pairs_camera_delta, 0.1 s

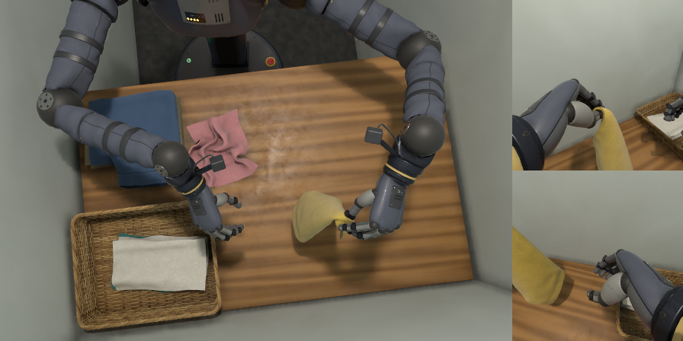R -45 107 871, 57 15 81, 2 98 -20, 36, tips 15 21 125, 21 72 125, 4 73 126, -13 73 122, -28 74 109. L 180 108 741, -53 42 73, -2 -87 49, 0, tips 16 -40 124, 21 -52 126, 5 -45 124, -13 -47 122, -28 -49 109. Base. Camera 1169, 0 -10 -100

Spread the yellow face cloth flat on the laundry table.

R: position x=+0 y=+0 z=+0 grip=+1 thumb thumb_x=+0 thumb_y=+0 thumb_z=+0 index index_x=+0 index_y=-1 index_z=+0 middle middle_x=+0 middle_y=+0 middle_z=+0 ring ring_x=+0 ring_y=-1 ring_z=+0 little little_x=+0 little_y=+0 little_z=+0 | L: position x=+8 y=-3 z=+0 rotation rx=+1.2 ry=+7.2 rz=-3.7 thumb thumb_x=+6 thumb_y=-41 thumb_z=-26 index index_x=-2 index_y=+27 index_z=-14 middle middle_x=+1 middle_y=+10 middle_z=-6 ring ring_x=+0 ring_y=+0 ring_z=+0 little little_x=+0 little_y=+0 little_z=+0 | base forward=+0 left=+0 turn_left=+0.0
